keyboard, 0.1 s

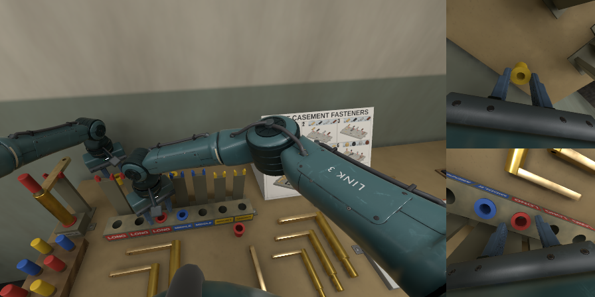R -190 505 301, 0 100 0, -74 0 -68, 51. L -384 498 450, -3 100 6, -79 1 -61, 34. Base. Camera 572, 0 64 77, 100 0 0

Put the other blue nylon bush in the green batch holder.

R> d4 r9 z3 L> d16 r22 s1 e3 x33
